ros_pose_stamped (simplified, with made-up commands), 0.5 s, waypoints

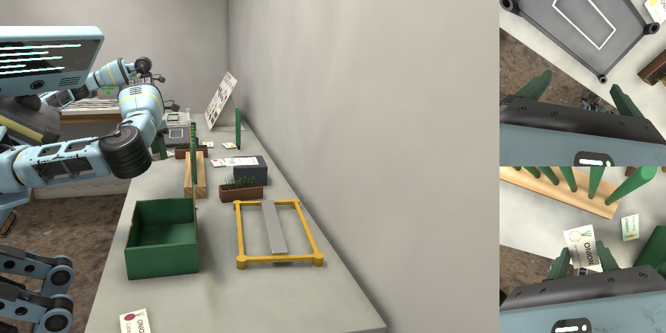R 510 -122 925, 17 4 -99, 26 -97 0, 49. L 597 448 937, 8 -2 -100, 19 -98 3, 110. Base. Camera 301 -1250 1307, 40 85 -36, 91 -42 0
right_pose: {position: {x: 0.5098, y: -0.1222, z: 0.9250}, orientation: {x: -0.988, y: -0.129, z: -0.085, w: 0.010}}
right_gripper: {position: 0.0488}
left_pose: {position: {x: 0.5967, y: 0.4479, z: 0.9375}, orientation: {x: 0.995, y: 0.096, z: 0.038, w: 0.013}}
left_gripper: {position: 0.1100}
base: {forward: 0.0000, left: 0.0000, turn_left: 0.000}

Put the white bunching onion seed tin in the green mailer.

right_pose: {position: {x: 0.5098, y: -0.1222, z: 0.9252}, orientation: {x: -0.988, y: -0.129, z: -0.085, w: 0.010}}
right_gripper: {position: 0.0390}
left_pose: {position: {x: 0.6004, y: 0.4489, z: 0.9265}, orientation: {x: 0.981, y: 0.192, z: 0.000, w: 0.001}}
